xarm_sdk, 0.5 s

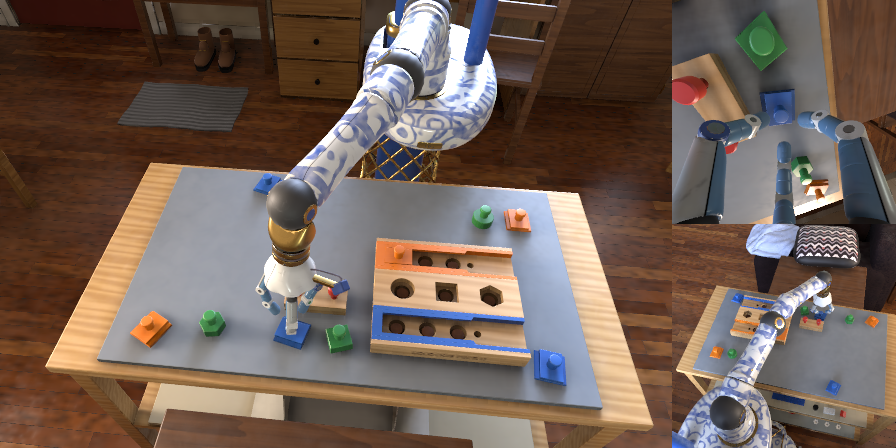R 717 -225 80, 15 -6 -99, 67 -73 14, 38, tips 0 -27 146, 23 13 146, -23 14 146. Base. Camera 1153 -103 843, -65 -6 -76, -10 100 1
arm.set_servo_cartesian([716.8, -225.3, 80.3, 171.7, -4.2, 43.0])
arm.set_gripper_position(226)
arm.move_thumb(0.0, -27.0, 146.4)
arm.move_index(23.2, 13.2, 146.1)
arm.move_middle(-23.2, 13.8, 146.2)
base.move(0.0, 0.0, 0.0)

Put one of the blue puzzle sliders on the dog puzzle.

arm.set_servo_cartesian([718.0, -225.7, 75.0, 171.0, -5.0, 41.7])
arm.move_thumb(0.0, -26.5, 146.4)
arm.move_index(23.3, 13.2, 146.1)
arm.move_middle(-23.4, 13.4, 145.9)
